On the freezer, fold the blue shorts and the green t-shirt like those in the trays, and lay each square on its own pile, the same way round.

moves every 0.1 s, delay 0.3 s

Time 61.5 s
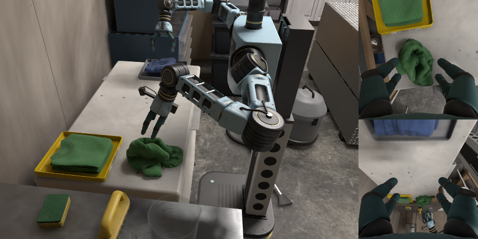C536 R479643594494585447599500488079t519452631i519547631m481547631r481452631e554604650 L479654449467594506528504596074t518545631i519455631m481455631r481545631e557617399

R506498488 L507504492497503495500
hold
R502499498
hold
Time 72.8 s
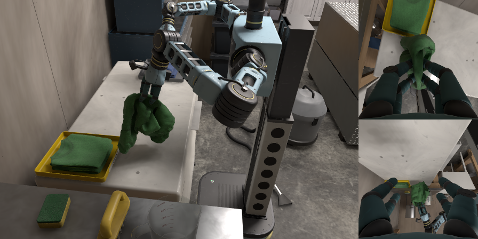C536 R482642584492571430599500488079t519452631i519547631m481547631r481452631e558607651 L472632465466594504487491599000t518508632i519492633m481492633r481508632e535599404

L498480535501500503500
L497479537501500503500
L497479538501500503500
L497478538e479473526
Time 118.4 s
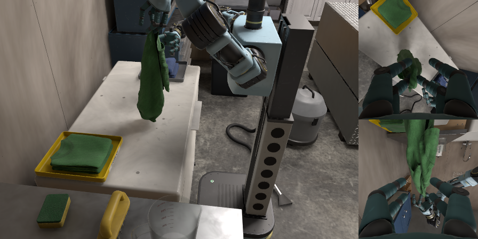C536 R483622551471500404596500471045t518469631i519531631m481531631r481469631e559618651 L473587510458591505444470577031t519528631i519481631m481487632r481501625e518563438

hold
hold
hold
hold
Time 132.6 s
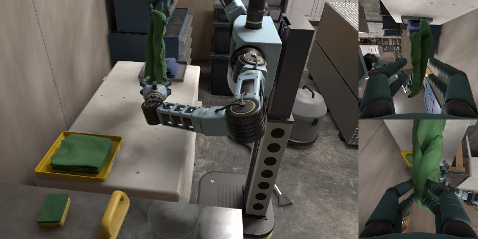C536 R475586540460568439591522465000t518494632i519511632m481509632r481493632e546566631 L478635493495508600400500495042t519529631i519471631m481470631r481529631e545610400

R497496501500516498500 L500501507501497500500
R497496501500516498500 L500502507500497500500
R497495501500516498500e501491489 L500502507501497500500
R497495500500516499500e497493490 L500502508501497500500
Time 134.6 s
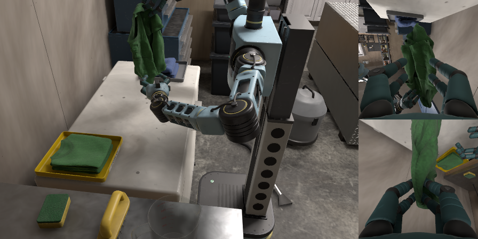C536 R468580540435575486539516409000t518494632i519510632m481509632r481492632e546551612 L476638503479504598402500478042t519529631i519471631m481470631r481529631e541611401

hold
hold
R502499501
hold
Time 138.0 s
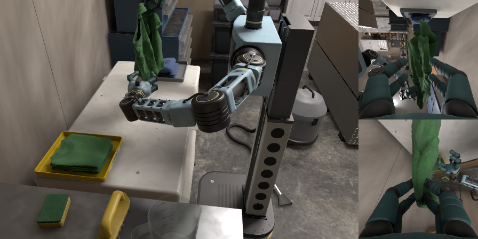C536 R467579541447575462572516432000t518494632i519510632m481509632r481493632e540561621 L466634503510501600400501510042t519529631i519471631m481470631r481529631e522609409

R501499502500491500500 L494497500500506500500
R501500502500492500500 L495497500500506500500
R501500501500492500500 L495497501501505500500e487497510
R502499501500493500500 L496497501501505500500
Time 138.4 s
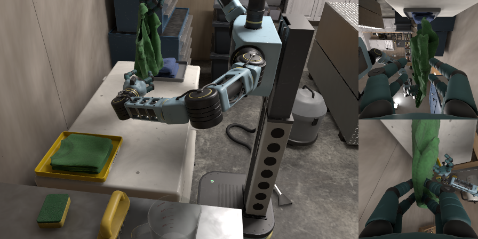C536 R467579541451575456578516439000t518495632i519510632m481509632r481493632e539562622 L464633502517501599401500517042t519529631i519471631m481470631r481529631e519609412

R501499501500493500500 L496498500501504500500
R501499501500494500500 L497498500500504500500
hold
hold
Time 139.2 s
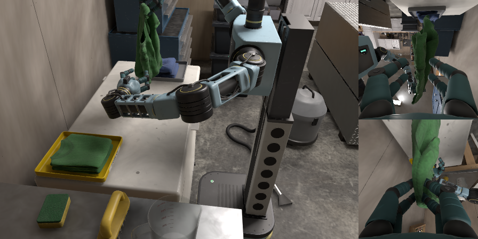C536 R467579541457576450585516450000t518495632i519510632m481509632r481493632e536565623 L461632502526500597403500526042t519529631i519471631m481470631r481529631e513608417

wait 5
L502499505
L503499510
R502500501 L504498515501499500500
L505498519
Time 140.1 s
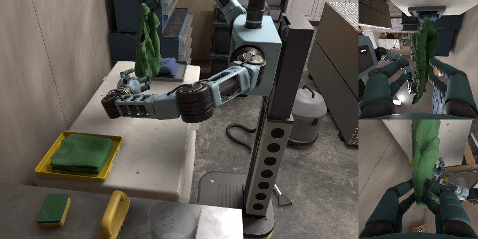C536 R467579541457576450585516450000t518495632i519510632m481509632r481493632e536565623 L461632502526500597403500526042t519529631i519471631m481470631r481529631e513608417

L506498521
L506499523501499500500
L507499524
L507499525501499500500
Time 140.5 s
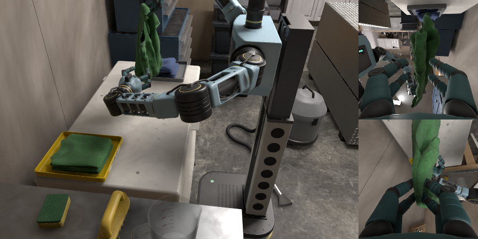C536 R467579541457576450585516450000t518495632i519510632m481509632r481493632e536565623 L462632507525499597403500525042t519529631i519471631m481470631r481529631e512608417

L507498525501498500500
L506498525e492499507
L506498523501498499500e493499508
L506498522
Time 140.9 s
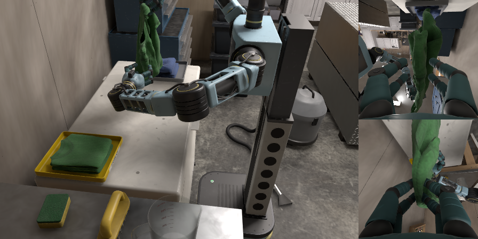C536 R467579541457576450585516450000t518495632i519510632m481509632r481493632e536565623 L464632515524498597403500524042t519529631i519471631m481470631r481529631e510609419

L505498519
L505499516501499500500
L504499511
hold
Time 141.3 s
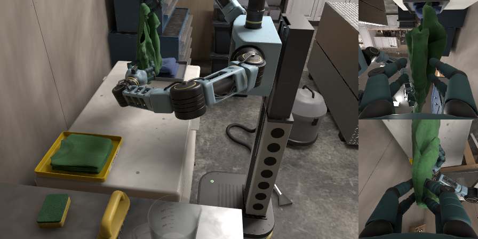C536 R467579541457576450585516450000t518495632i519510632m481509632r481493632e536565623 L465631523522497597403500522042t519529631i519471631m481470631r481529631e508609422

hold
L501500500
hold
hold
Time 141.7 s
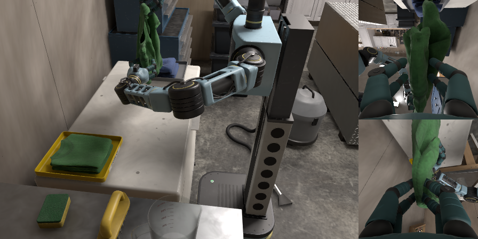C536 R467579541457576450585516450000t518495632i519510632m481509632r481493632e536565623 L466631526522496598402500522042t519529631i519471631m481470631r481529631e507609423

hold
Lt500496500i500505500m500505500r500495500
hold
Lt500496500r500495500
Lt500496500i500505500m500505500r500495500
Lt500496500i500505500m500505500r500495500
Lt500496500i500505500r500495500
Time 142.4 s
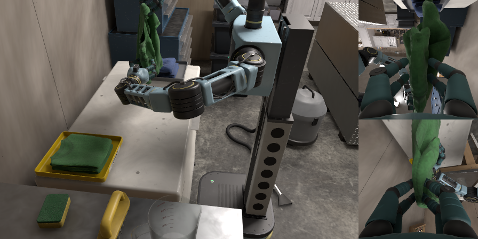C536 R467579541457576450585516450000t518495632i519510632m481509632r481493632e536565623 L466631526522496598402500522035t519526631i519474631m481474631r481526631e507609423

Lt500496500i500505500m500504500r500495500
Lt500496500i500505500m500504500r500495500
Lt500496500i500505500m500504500r500495500
Lt500496500i500505500m500504500r500495500
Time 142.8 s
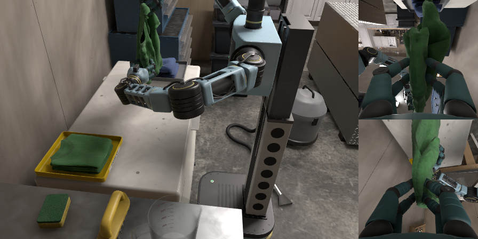C536 R467579541457576450585516450000t518495632i519510632m481509632r481493632e536565623 L466631526522496598402500522025t519521631i519479631m481479631r481521631e507609423

Lt500496500i500505500m500504500r500495500
Lt500496500i500505500m500504500r500495500
Lt500496500i500505500m500504500r500495500
Lt500496500i500505500m500504500r500495500
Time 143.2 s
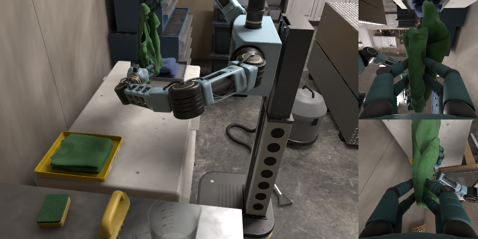C536 R467579541457576450585516450000t518495632i519510632m481509632r481493632e536565623 L466631526522496598402500522014t519516631i519485631m481484631r481515631e507609423

Lt500496500i500505500m500504500r500495500
Lt500496500i500505500m500504500r500495500
Lt500496500i500505500m500499500r500495500
Lt500496500i500505500r500495500
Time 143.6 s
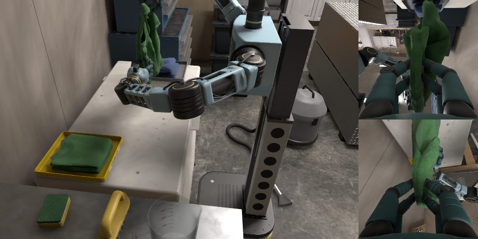C536 R467579541457576450585516450000t518495632i519510632m481509632r481493632e536565623 L466631526522496598402500522005t519512631i519490631m481487631r481510631e507609423

Lt500495500i500506500r500495500
Lt500494499i500507499r500494499
Lt500497499i500504498m500501500r500498499
Lt500486493i500520489m500518492r500483490
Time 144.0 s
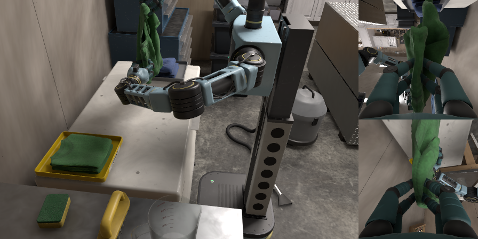C536 R467579541457576450585516450000t518495632i519510632m481509632r481493632e536565623 L466631526522496598402500522000t519509632i519493632m481487631r481505631e507609423

Lt500476486i500534476m500533481r500470478
Lt500469480i500542465m500541471r500461467
Lt500470480
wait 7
R502499501500499501500 L501498496497499501500
R502499502501499501500 L500496492495498502500
R502499503501498501500 L499495488493498503500
R502500504 L500494486491498504500
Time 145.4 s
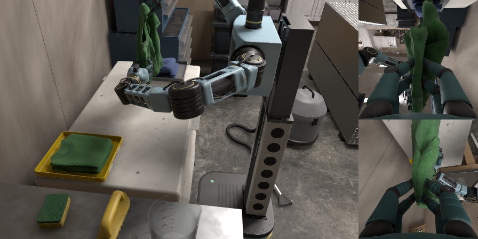C536 R467579541457576450585516450000t518495632i519510632m481509632r481493632e536565623 L466631526522496598402500522000t519509632i519493632m481488631r481503631e507609422

R502500504502498500500 L499493484490497505500
R502500505502498500500 L499491483489497505500
R502500505503498501500 L498490482488496505500
R502500506502498501500 L499489482487496505500
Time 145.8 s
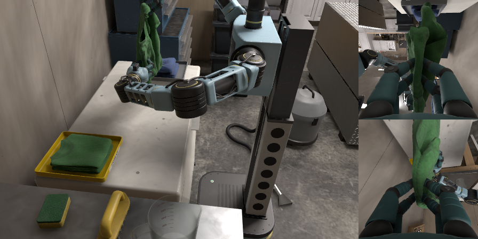C536 R467579542457576450586517451000t518495632i519510632m481509632r481493632e536566624 L465630523520503598402499520000t519509632i519493632m481488631r481503631e510606420

R502501507502497501500 L499488482487496506500
R502501508502497501500 L499486482486496506500
R502501508503497501500 L499485483486496506500
R503501508503497501500 L499485484485495507500e514480494
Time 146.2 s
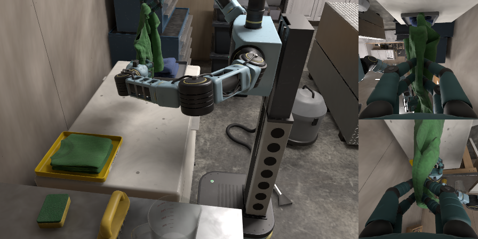C536 R467580543458577451587518454000t518495632i519510632m481509632r481493632e537566624 L464628517515517597401496516000t519509632i519493632m481488631r481503631e514601416

R503501508503497501500 L499484484485495507500
R503502509503497501500 L499482484484495507500
R503502510504497501500 L500480485484495507500
R503503511504496502500 L500478486484494507500r500461466e510487497
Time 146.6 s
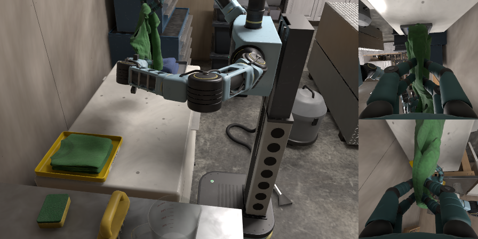C536 R467580545459577452588520457000t518495632i519510632m481509632r481493632e537567625 L464624511508533594401492512000t519509632i519493632m481488631r481503631e520596413

R503504511504496502500 L500477487484494506500e509488498
R503505511504496503500 L500475488484494506500
R503506512504497503500 L500475489484494507500
R503506512504497502500 L500475490484494507500
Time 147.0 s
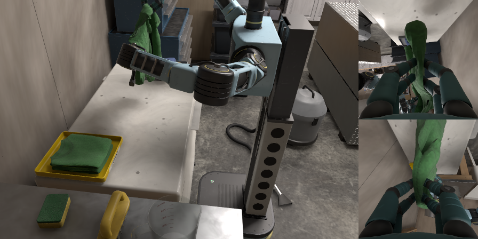C536 R468581548460579454589523462000t518495632i519510632m481509632r481493632e537568627 L463619505500550587401486508000t519509632i519493632m481488631r481503631e524590411

R503506512503496502500 L501476492484494507500
R503506511504496502500 L501477494485495506500
R503506510503496502500 L501478495485495506500e500483508
R503506510504496502500 L501479496486496506500
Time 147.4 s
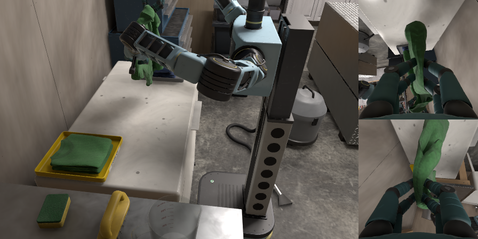C536 R468583552459579455590528466000t518495632i519510632m481509632r481493632e539569629 L462611501490564576402480504000t519509632i519493632m481488631r481503631e527586411

R502507509503496502500 L501481497486496507500
R502507509503497502500 L501482498486497506500
R502507508503497502500 L502483498487497506500
R503507507503497502500 L502484498487497505500
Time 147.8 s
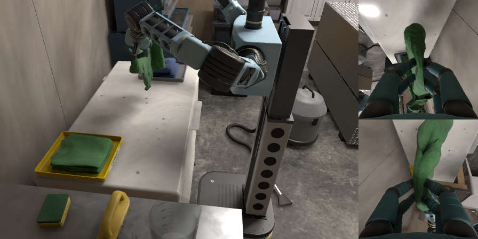C536 R469585556459580456591531472000t518495632i519510632m481509632r481493632e540571632 L462603498480576561404473502000t519509632i519494632m481488631r481503631e528578414

R503507507503497502500 L502486498488497505500e497488510
R502506507503497502500 L501487499489497505500e496490510
R502506506 L501488500491497505500
R502505505502498501500 L501490500492498504500
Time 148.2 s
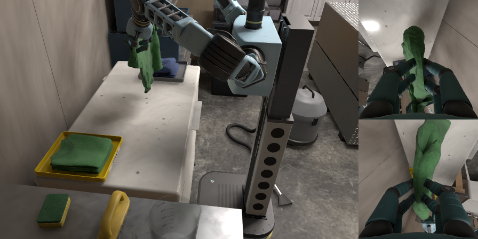C536 R469588558459581457591534476000t518495632i519510632m481509632r481493632e540572633 L462599498474583550405468503000t519509632i519494632m481488631r481503631e528574417

L501493500
R502501502
hold
L502499499
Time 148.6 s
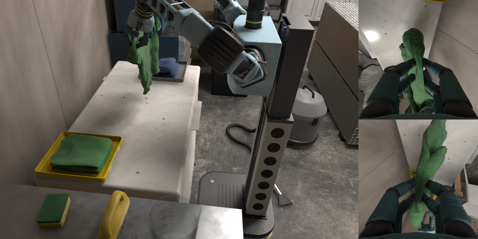C536 R469590560459581458591536480000t518495632i519510632m481509632r481493632e541574635 L462595497468587539407464504000t519509632i519494632m481488631r481503631e527570420

hold
hold
hold
hold
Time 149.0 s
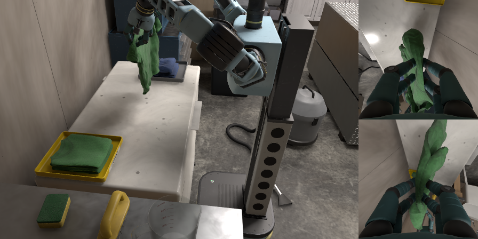C536 R469590560459581458591536480000t518495632i519510632m481509632r481493632e541574635 L462594497468587537407463505000t519509632i519494632m481488631r481503631e527569421

hold
hold
hold
hold
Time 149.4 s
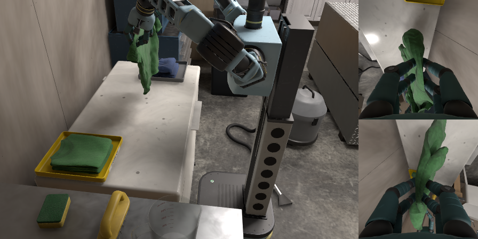C536 R469590560459581458591536480000t518495632i519510632m481509632r481493632e541574635 L462594497468587537407463505000t519509632i519494632m481488631r481503631e527569421

hold
R502504500498499500500 L502497500497499500500
R503509499495498499500e504506506 L503493501494499500500
R504515498492498498500 L505489502492499501500
R505518497490497498500 L506486503491498501500
R505520495488497498500 L507485503489498501500
R505522493487496498500 L507484503488498500500
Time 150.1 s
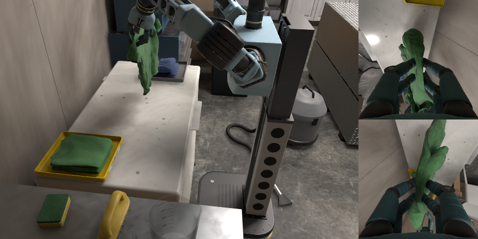C536 R470592560459580456591535480000t518495632i519510632m481509632r481493632e542575636 L462593497468588535407464505000t519509632i519494632m481488631r481503631e527568422

R504523491485496498500 L506483503487498500500e493486522
R504523490485496497500 L506482504486498501500
R504524488484496497500 L507482504485497501500
R505524486484496497500 L507483504485497501500
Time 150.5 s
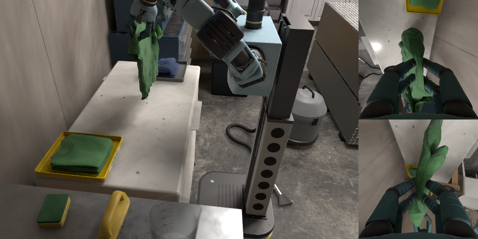C536 R471598558463575446593531479000t518495632i519510632m481509632r481493632e543580639 L464589498467591524407464507000t519509632i519494632m481488631r481503631e527563427

R505523484483497497500 L508482504486497501500
R505522483483498498500 L508482504486498501500
R503521480483498498500t500530479 L507482504486498501500
R503521478483499498500 L507483504486498501500
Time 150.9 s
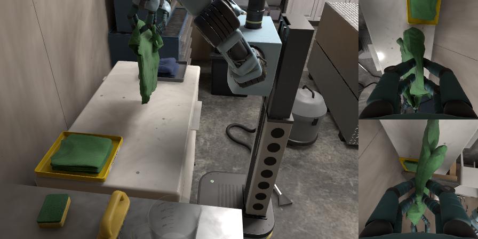C536 R472606554468566432595524479000t518495632i519510632m481509632r481493632e544587643 L465583499466594508407465510000t519509632i519494632m481488631r481503631e525558435

R502520476483499498500 L506484504487498501500
R502519475483499498500 L506485504488498501500
R502518473484499498500 L506486504488498501500
R502516473485500498500 L506487504488498501500e506490527
